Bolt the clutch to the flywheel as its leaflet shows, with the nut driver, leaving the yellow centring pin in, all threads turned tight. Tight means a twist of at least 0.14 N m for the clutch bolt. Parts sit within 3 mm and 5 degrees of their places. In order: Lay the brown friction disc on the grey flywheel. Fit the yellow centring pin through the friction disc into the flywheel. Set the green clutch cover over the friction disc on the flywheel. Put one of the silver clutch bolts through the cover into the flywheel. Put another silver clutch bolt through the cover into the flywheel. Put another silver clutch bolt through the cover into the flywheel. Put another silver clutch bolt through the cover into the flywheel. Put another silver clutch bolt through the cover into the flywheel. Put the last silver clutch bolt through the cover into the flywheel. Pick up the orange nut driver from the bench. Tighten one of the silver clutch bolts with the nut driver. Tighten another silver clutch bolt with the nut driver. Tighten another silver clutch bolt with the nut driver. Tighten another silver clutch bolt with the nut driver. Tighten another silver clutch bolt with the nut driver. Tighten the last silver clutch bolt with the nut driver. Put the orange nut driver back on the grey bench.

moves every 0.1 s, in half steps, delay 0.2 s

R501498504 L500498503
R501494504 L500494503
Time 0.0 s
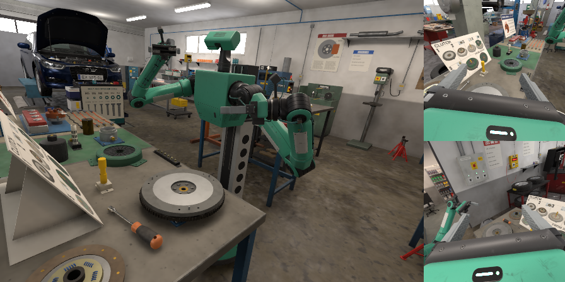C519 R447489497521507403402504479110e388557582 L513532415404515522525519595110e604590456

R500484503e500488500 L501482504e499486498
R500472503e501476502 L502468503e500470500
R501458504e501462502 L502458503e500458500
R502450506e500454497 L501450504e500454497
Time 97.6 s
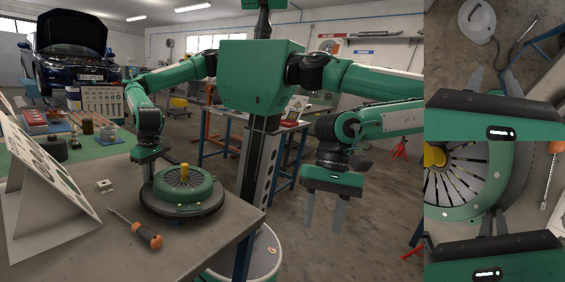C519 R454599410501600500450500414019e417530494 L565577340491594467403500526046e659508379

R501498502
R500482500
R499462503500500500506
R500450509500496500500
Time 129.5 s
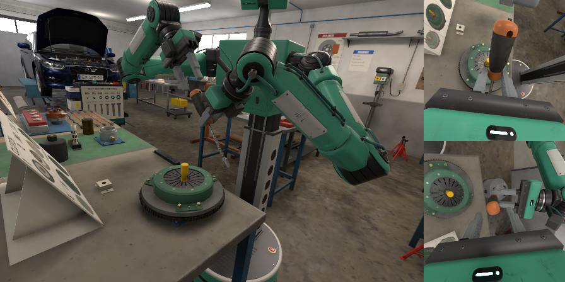C519 R488518397546580461561440449050e416513487 L499536389460572556574489567027e598548371

R526544481
R522534485
R515524491
R507512497
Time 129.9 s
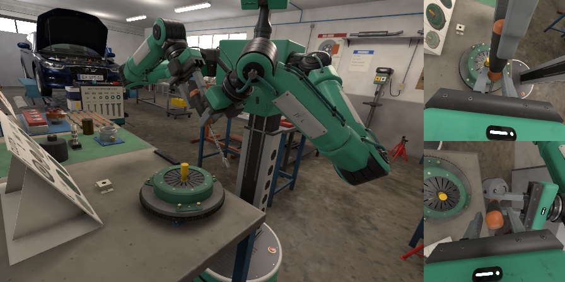C519 R495529392546580461562439450050e419518483 L499536389460572556574489567027e598548371

hold
hold
R500498504498500501460
R500498504498500501460
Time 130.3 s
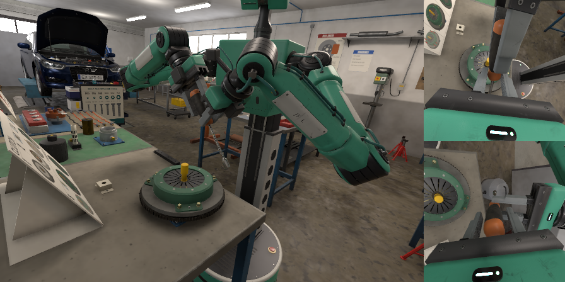C519 R496531391546580461562439450050e420519482 L499536389460572556574489567027e598548371

R502498504500500500460
R501498502500500500471
hold
hold
hold
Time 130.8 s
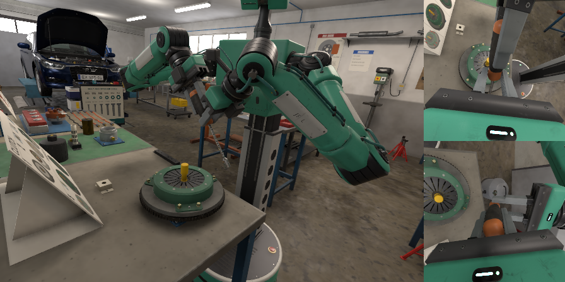C519 R496531391546580460562439450029e420519482 L499536388460572556574489567027e598548371

hold
L500498504500500500518
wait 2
L501498502
L510482489
